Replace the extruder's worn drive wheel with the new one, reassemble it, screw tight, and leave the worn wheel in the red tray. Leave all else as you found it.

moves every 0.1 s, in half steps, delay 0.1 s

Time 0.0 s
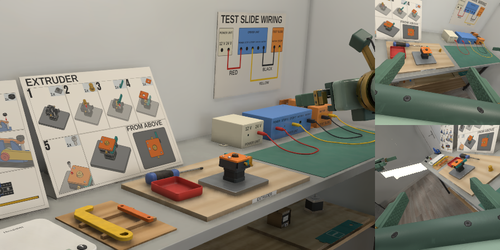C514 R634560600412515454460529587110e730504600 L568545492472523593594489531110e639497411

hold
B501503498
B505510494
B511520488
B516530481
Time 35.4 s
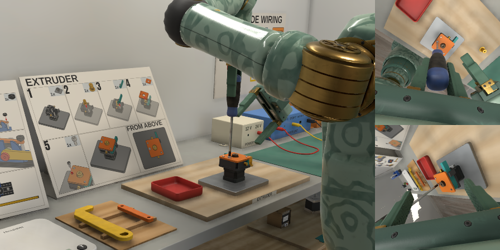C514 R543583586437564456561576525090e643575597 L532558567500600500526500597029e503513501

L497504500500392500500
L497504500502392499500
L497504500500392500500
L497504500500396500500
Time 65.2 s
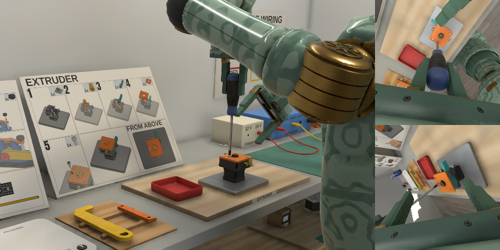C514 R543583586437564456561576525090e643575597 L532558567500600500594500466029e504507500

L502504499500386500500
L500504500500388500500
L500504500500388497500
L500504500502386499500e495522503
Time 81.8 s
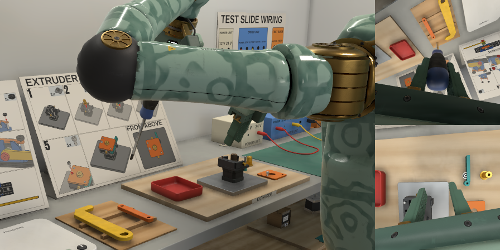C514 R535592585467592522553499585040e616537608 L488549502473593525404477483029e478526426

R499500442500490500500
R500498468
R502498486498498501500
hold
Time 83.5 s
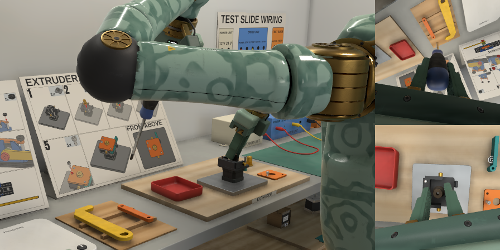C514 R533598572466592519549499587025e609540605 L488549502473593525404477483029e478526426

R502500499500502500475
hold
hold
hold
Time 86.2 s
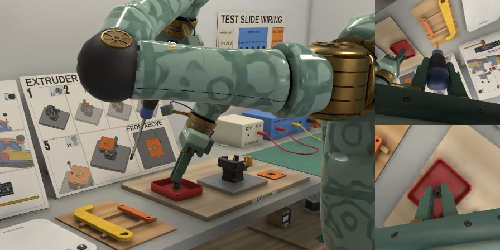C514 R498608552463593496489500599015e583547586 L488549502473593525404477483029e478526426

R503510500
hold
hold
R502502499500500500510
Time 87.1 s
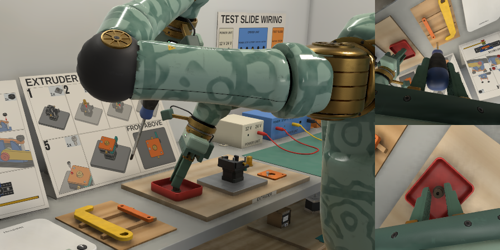C514 R499610552462592496489500599025e584548586 L488549502473593525404477483029e478526426

R506476505500498500500
R516462516500494497500
R530456533503486493515
R547456553506478491500
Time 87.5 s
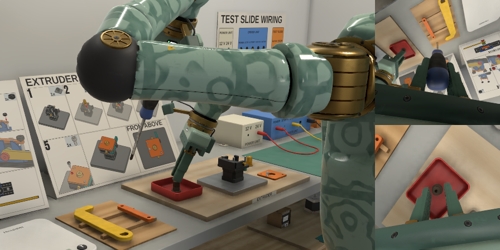C514 R500606554463593496487500599025e585545588 L488549502473593525404477483029e478526426

R560460568506474488500
R567460575508472487500
R570462576507470485500
R568464577507470485500
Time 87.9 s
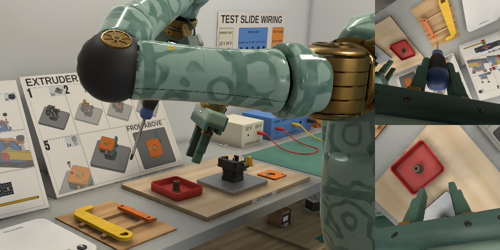C514 R511597566470595494470496595040e594537597 L488549502473593525404477483029e478526426

R568472577507470485500
R569486578507468485500
R569504578507470485500
R568522580507470485500
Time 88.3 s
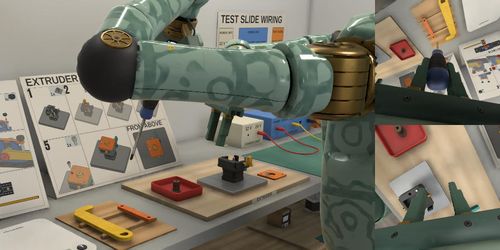C514 R524591582480598494450495586040e605530604 L488549502473593525404477483029e478526426

R569534578507470485500
R568538580509470484500
R567536578508472487500
R564534575508472487500
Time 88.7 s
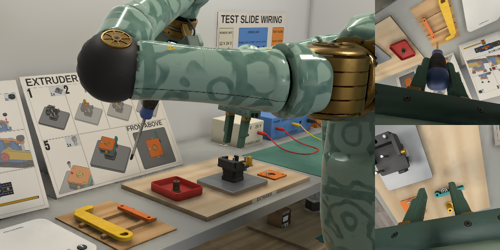C514 R538598599491600496432497573040e614529607 L488549502473593525404477483029e478526426

R556530563506476488500
R538520544504484492500
R522512524504490495500
R509504509
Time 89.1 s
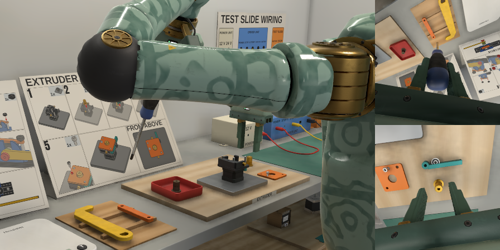C514 R549604612499600499421499561040e620529609 L488549502473593525404477483029e478526426

hold
hold
hold
R502508499500500500486
R502518499
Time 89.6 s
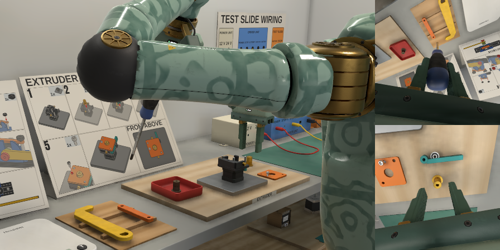C514 R550605614500600500419500559040e620529609 L488549502473593525404477483029e478526426

R500526500
R499526498
R499522498
R500516500
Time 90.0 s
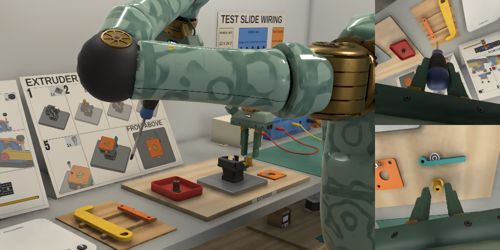C514 R550609614500600500419500559026e619532608 L488549502473593525404477483029e478526426

hold
R502502499
hold
R502498499500500500474
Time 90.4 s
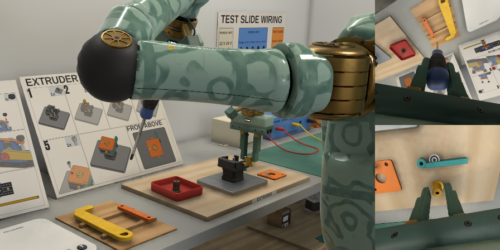C514 R550612614500600500419500559026e619533608 L488549502473593525404477483029e478526426

hold
hold
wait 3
R500492500
R500486500500502500500
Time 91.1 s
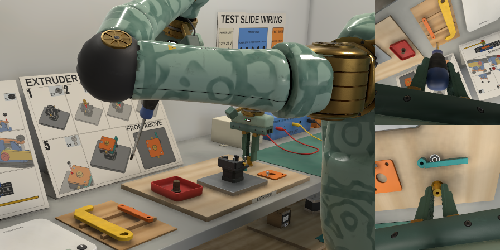C514 R550611614500600500419500559014e619533608 L488549502473593525404477483029e478526426

R500482500500514500500
R502482499500532500500
R502488499502560499500
R500494500500584500500
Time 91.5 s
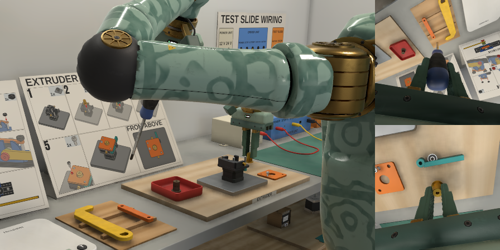C514 R550609614500600500426500567014e619532608 L488549502473593525404477483029e478526426

R500498500501600502500
R502500499501606502500
R502500499501608502500
R500498500500608500500
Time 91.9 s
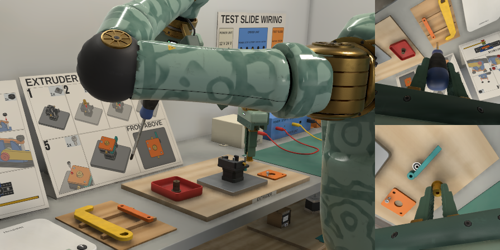C514 R550608614500600501485500599014e620534608 L488549502473593525404477483029e478526426

R500498500500608500500
R502498499501606502500
R502498499503586500500
R500498497500564500500
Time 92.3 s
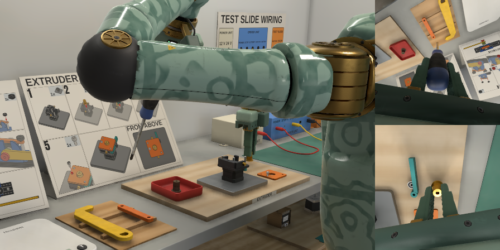C514 R550608614500600501558499581014e620537608 L488549502473593525404477483029e478526426

R498496497500554500500
R498496494500550500500
R496492488500542500500
R495486482500534500500
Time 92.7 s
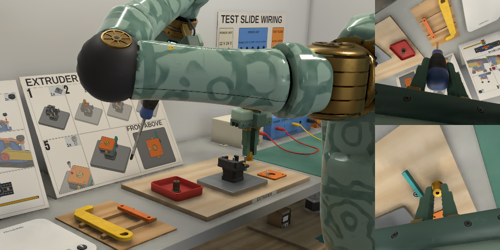C514 R550608613501600500587499550014e620538608 L488549502473593525404477483029e478526426

R494484477500532500500
R492480474500530500500
R487472460500532500500
R482460447500536500500
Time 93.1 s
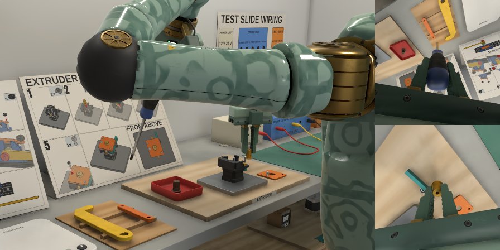C514 R548605609501600500596499527014e619538608 L488549502473593525404477483029e478526426

R478456437500538500500
R477454436500538500500
R478454437499538498500
R478456437499540498500
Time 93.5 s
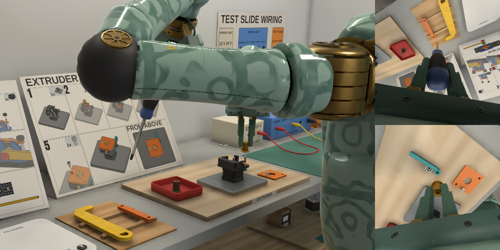C514 R544596597501600501600499501014e615536607 L488549502473593525404477483029e478526426

R477460436500540500500
R476466434500538500500
R476480434500538500500
R477498436500536500500
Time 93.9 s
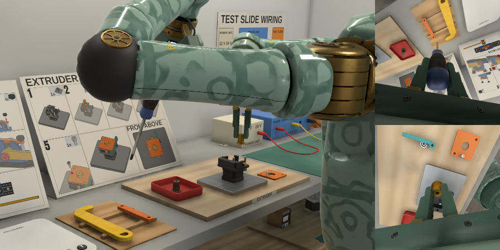C514 R539588584502600500596498472014e608533605 L488549502473593525404477483029e478526426

R481516445500528500500
R485526461500520500500
R492524479498512501500
R497516492
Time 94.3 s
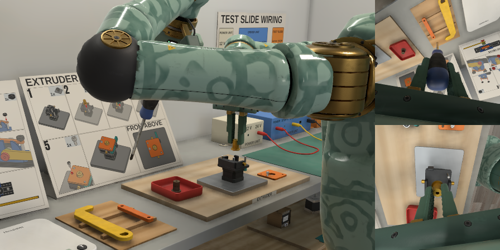C514 R535590572502600500588498453014e600537601 L488549502473593525404477483029e478526426

R502508499500500500500
hold
hold
hold
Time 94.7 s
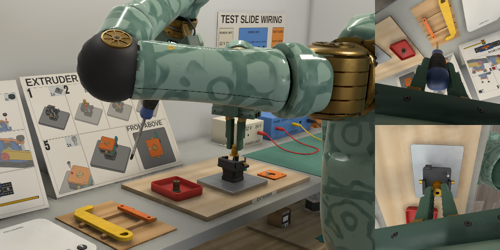C514 R535593571502600500587498451014e600538601 L488549502473593525404477483029e478526426

hold
hold
R501498502
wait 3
R500500497
R500502497498500501500
R502506499
